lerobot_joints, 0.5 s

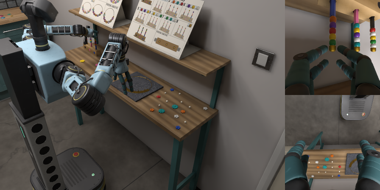R joints 64 111 -28 136 125 -108 -54, 251 -350 1072, 0 0 -100, 0 100 0, 112, tips 19 -66 131, 19 66 131, -19 66 131, -19 -66 131. L joints 77 77 -84 101 -152 51 163, 626 479 974, 81 37 -47, -41 91 0, 19, tips 19 18 131, 19 -17 131, -19 -17 131, -19 17 131. Torso joints 636. Base. Camera -314 -1143 1706, 54 61 -58, 75 -66 1
{"right_j1.pos": 64.4, "right_j2.pos": 110.8, "right_j3.pos": -28.5, "right_j4.pos": 135.9, "right_j5.pos": 124.7, "right_j6.pos": -107.9, "right_j7.pos": -54.3, "right_grip.pos": 100, "right_thumb_x.pos": 18.5, "right_thumb_y.pos": -65.9, "right_thumb_z.pos": 131.1, "right_index_x.pos": 18.6, "right_index_y.pos": 65.7, "right_index_z.pos": 131.2, "right_middle_x.pos": -18.6, "right_middle_y.pos": 65.7, "right_middle_z.pos": 131.2, "right_ring_x.pos": -18.6, "right_ring_y.pos": -65.8, "right_ring_z.pos": 131.2, "left_j1.pos": 77.2, "left_j2.pos": 76.6, "left_j3.pos": -83.5, "left_j4.pos": 100.8, "left_j5.pos": -152.4, "left_j6.pos": 51.2, "left_j7.pos": 163.3, "left_grip.pos": 17, "left_thumb_x.pos": 18.7, "left_thumb_y.pos": 17.7, "left_thumb_z.pos": 130.8, "left_index_x.pos": 18.6, "left_index_y.pos": -17.4, "left_index_z.pos": 131.1, "left_middle_x.pos": -18.6, "left_middle_y.pos": -16.9, "left_middle_z.pos": 131.0, "left_ring_x.pos": -18.6, "left_ring_y.pos": 16.9, "left_ring_z.pos": 131.3, "t1.pos": 636.0, "forward.pos": 0.0, "left.pos": 0.0, "turn_left.pos": 0.0}

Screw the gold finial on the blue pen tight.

{"right_j1.pos": 64.4, "right_j2.pos": 110.8, "right_j3.pos": -28.5, "right_j4.pos": 135.9, "right_j5.pos": 124.7, "right_j6.pos": -107.9, "right_j7.pos": -54.3, "right_grip.pos": 100, "right_thumb_x.pos": 18.5, "right_thumb_y.pos": -65.8, "right_thumb_z.pos": 131.2, "right_index_x.pos": 18.6, "right_index_y.pos": 65.7, "right_index_z.pos": 131.2, "right_middle_x.pos": -18.6, "right_middle_y.pos": 65.7, "right_middle_z.pos": 131.2, "right_ring_x.pos": -18.6, "right_ring_y.pos": -65.7, "right_ring_z.pos": 131.2, "left_j1.pos": 77.1, "left_j2.pos": 76.7, "left_j3.pos": -83.5, "left_j4.pos": 101.0, "left_j5.pos": -152.5, "left_j6.pos": 51.2, "left_j7.pos": 163.4, "left_grip.pos": 6, "left_thumb_x.pos": 18.8, "left_thumb_y.pos": 12.9, "left_thumb_z.pos": 130.9, "left_index_x.pos": 18.6, "left_index_y.pos": -11.3, "left_index_z.pos": 130.8, "left_middle_x.pos": -18.6, "left_middle_y.pos": -7.9, "left_middle_z.pos": 131.0, "left_ring_x.pos": -18.6, "left_ring_y.pos": 7.9, "left_ring_z.pos": 131.3, "t1.pos": 636.0, "forward.pos": 0.0, "left.pos": 0.0, "turn_left.pos": 0.0}
